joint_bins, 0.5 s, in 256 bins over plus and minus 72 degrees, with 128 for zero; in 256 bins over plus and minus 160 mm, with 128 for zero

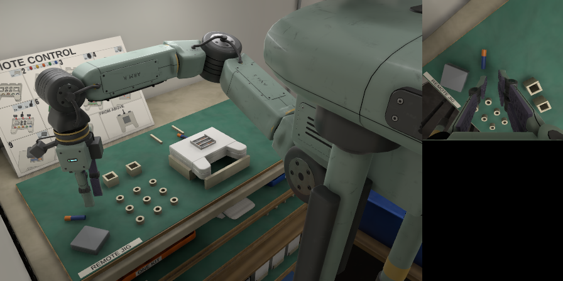R joints 5 107 -84 105 -71 91 35, 537 362 63, -1 -1 -100, 91 -41 0, 22. Torso joints 582. Base. Camera -83 432 551, 72 -44 -53, -53 -85 -1

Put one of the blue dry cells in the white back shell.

117 127 123 119 127 126 136 47 128 128 128 128
